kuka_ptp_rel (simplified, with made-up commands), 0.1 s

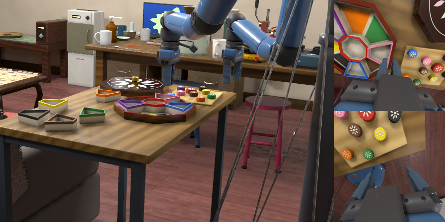R joints 34 -1 110 0 -109 -34, 366 -409 87, 0 0 -100, 0 -100 0, 94. L joints -41 40 49 0 -89 50, 519 -166 91, 0 0 -100, 16 -99 0, 16. Torso joints 681. Base. Camera -384 1455 480, 47 -84 -26, -87 -50 5

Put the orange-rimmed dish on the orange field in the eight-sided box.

R: PTP_REL {A1 0.00, A2 -0.04, A3 0.08, A4 0.00, A5 -0.01, A6 0.00}
L: PTP_REL {A1 -0.01, A2 -0.09, A3 0.19, A4 0.00, A5 -0.08, A6 0.01}
